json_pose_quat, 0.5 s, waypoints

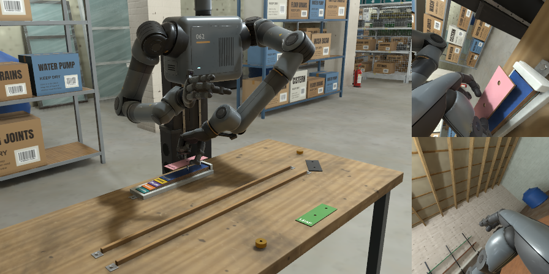R 473 -230 364, 86 51 6, 45 -81 36, 96, tips 17 -13 122, 29 106 123, 6 107 125, -18 107 121. L 224 -204 67, 6 -54 -84, 96 26 -10, 27, tips 17 -17 108, 27 -75 109, 6 -45 63, -14 -43 56. Base. Camera 1305 -817 525, -80 52 -28, 55 83 -2
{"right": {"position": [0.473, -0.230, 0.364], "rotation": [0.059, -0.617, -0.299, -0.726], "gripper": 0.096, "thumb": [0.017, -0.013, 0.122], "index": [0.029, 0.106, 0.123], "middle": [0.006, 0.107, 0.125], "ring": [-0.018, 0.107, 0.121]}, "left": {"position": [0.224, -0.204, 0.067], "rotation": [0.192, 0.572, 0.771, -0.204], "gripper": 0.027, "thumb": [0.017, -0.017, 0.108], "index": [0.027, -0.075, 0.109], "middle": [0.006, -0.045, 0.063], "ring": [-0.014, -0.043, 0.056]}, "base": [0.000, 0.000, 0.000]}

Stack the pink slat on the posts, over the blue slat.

{"right": {"rotation": [0.060, -0.617, -0.299, -0.726]}, "left": {"position": [0.226, -0.204, 0.062], "rotation": [0.191, 0.575, 0.770, -0.201], "gripper": 0.012, "thumb": [0.020, -0.031, 0.104], "index": [0.026, -0.061, 0.104], "middle": [0.006, -0.045, 0.064]}}
